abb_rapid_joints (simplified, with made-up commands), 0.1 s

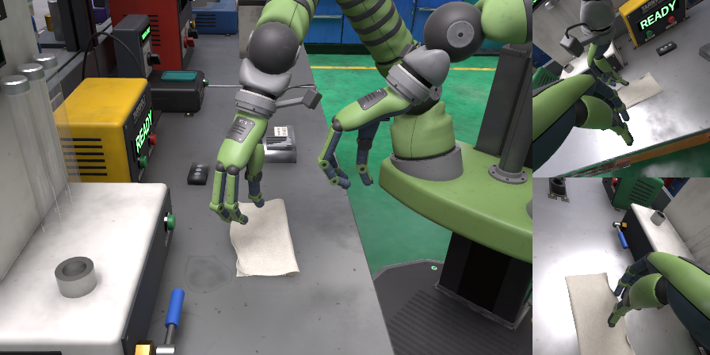R joints 8 26 23 96 -48 41 33, 674 -187 66, -12 1 -99, 99 10 -11, 34, tips 15 17 147, 23 65 144, 6 65 144. L joints -20 25 20 102 -36 35 19, 550 -73 120, -3 0 -100, -77 63 3, 22, tips 15 -22 147, 23 -59 144, 6 -59 144. Torso joints 321. Camera 1117 272 503, -62 -59 -51, -70 72 2
T_ROB_R: MoveAbsJ [7.8,26.0,23.3,96.0,-47.6,40.5,32.5], v10, fine, tool0;
T_ROB_R: g_MoveTo 33.6;
T_ROB_R: Set_thumb [14.5,16.6,146.7];
T_ROB_R: Set_index [22.6,65.1,144.3];
T_ROB_R: Set_middle [6.3,65.4,143.7];
T_ROB_L: MoveAbsJ [-20.0,24.8,20.0,102.2,-36.0,35.2,19.3], v10, fine, tool0;
T_ROB_L: g_MoveTo 21.7;
T_ROB_L: Set_thumb [14.7,-22.4,146.5];
T_ROB_L: Set_index [23.2,-58.9,143.6];
T_ROB_L: Set_middle [6.1,-59.3,143.7];
Set_torso [320.7];

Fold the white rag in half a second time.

T_ROB_R: MoveAbsJ [10.6,30.3,29.0,91.7,-43.5,41.7,17.2], v300, fine, tool0;
T_ROB_R: g_MoveTo 33.8;
T_ROB_R: Set_thumb [14.6,16.5,146.8];
T_ROB_R: Set_index [22.6,65.2,144.3];
T_ROB_R: Set_middle [6.3,65.5,143.7];
T_ROB_L: MoveAbsJ [-23.0,14.3,18.1,113.2,-37.9,34.2,27.8], v500, fine, tool0;
T_ROB_L: Set_thumb [14.8,-22.2,146.8];
T_ROB_L: Set_index [23.2,-59.0,143.6];
T_ROB_L: Set_middle [6.1,-59.7,144.1];
